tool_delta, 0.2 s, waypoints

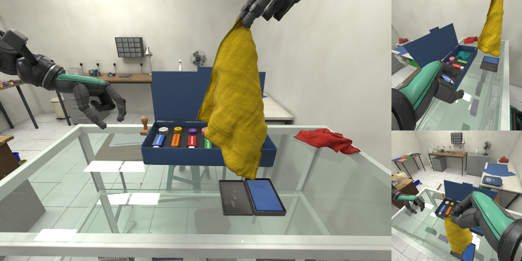R 89 -29 364, -62 79 -5, -8 0 100, 0, tips 14 37 125, 23 49 125, 7 49 126, -10 43 56, -22 42 51. L -206 176 394, 44 86 -27, -71 14 -69, 28, tips 15 -25 124, 24 -68 125, 6 -68 125, -10 -40 66, -22 -40 59. Base. Head 0 23. Camera 366, 0 46 89, 100 0 0

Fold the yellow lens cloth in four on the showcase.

R500500500t502520493i498492497m499491496r500500500l501499501 L500500500t500500500i500500500m500500500r500500500l500500499 B489546500
